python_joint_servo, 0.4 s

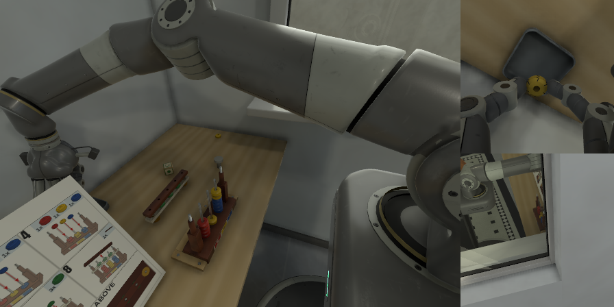R joints 18 74 51 54 -73 77 -124, 812 54 87, 8 6 -99, -58 81 0, 24, tips 0 -26 176, 30 100 174, 0 21 178, -30 100 174. Torso joints 720. Base. Camera 216 230 511, 36 -72 -59, -91 -42 -5
arm.servo_j([0.312, 1.292, 0.889, 0.945, -1.268, 1.340, -2.157])
arm.gripper.move(0.024)
arm.move_thumb(0.000, -0.026, 0.176)
arm.move_index(0.030, 0.100, 0.174)
arm.move_middle(0.000, 0.021, 0.178)
arm.move_ring(-0.030, 0.100, 0.174)
torso.move(0.720)
base.move(0.000, 0.000, 0.000)

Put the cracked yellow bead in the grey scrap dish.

arm.servo_j([0.300, 1.349, 0.868, 0.928, -1.266, 1.282, -2.137])
arm.gripper.move(0.009)
arm.move_thumb(0.000, -0.021, 0.175)
arm.move_middle(0.000, 0.014, 0.175)
